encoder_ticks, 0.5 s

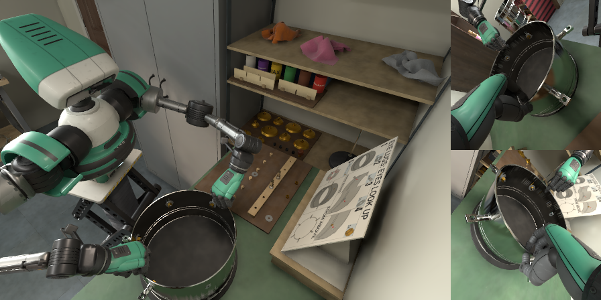R joints 88 106 -85 131 106 -55 -38, 347 -317 141, 12 -8 -99, 56 83 0, 0, tips 17 39 106, 19 53 108, 6 44 65, -10 40 59, -21 40 54. L joints 79 10 -61 62 99 -89 -78, 511 -58 159, 15 -9 -98, 56 83 1, 0, tips 16 -42 124, 16 -54 125, 6 -44 64, -10 -41 57, -22 -40 52. Torso joints 347. Base. Camera 652 -504 833, -22 70 -68, 95 30 0
3053,3255,1076,3543,3255,1424,1611,0,17,39,106,19,53,108,6,44,65,-10,40,59,-21,40,54,2943,2156,1354,2749,3173,1037,1160,0,16,-42,124,16,-54,125,6,-44,64,-10,-41,57,-22,-40,52,347,0,0,2048

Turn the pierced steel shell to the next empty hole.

3062,3238,1091,3518,3285,1393,1578,0,20,57,94,23,35,95,6,45,63,-10,41,57,-21,41,51,2941,2185,1362,2808,3170,1045,1218,0,19,-76,106,23,-23,106,6,-45,62,-11,-43,55,-22,-41,51,347,0,0,2048
